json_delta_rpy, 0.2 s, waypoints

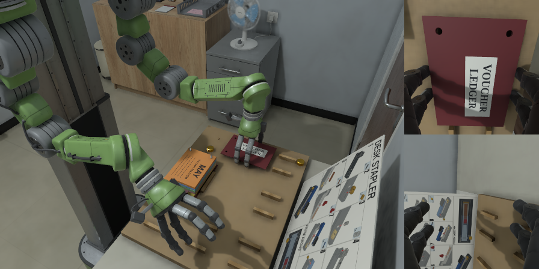R 549 -241 1019, 81 -14 -57, -58 -10 -81, 114, tips 18 -65 147, 18 65 147, -18 65 147, -18 -65 146. L 502 196 901, 1 0 -100, -1 100 0, 111, tips 18 65 147, 18 -62 147, -18 -63 147, -18 64 147. Base. Camera 744 -540 1619, -39 66 -64, 87 49 -3

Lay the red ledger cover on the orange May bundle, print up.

{"right": {"position": {"x": 0.1, "y": 0.2, "z": -0.1}, "thumb": {"thumb_x": 0.0, "thumb_y": -0.8, "thumb_z": 0.0}, "index": {"index_x": 0.0, "index_y": -0.7, "index_z": -0.1}, "middle": {"middle_x": 0.0, "middle_y": 0.3, "middle_z": -0.1}, "ring": {"ring_x": 0.0, "ring_y": -0.4, "ring_z": 0.0}}, "left": {"position": {"x": -0.1, "y": -0.1, "z": 0.1}, "grip": 0.74, "thumb": {"thumb_x": 0.0, "thumb_y": -14.9, "thumb_z": 2.4}, "index": {"index_x": 0.0, "index_y": 23.6, "index_z": 2.5}, "middle": {"middle_x": 0.0, "middle_y": 24.0, "middle_z": 1.7}, "ring": {"ring_x": 0.0, "ring_y": -25.3, "ring_z": 2.8}}, "base": {"forward": 0.1, "left": 0.0, "turn_left": 0.0}}
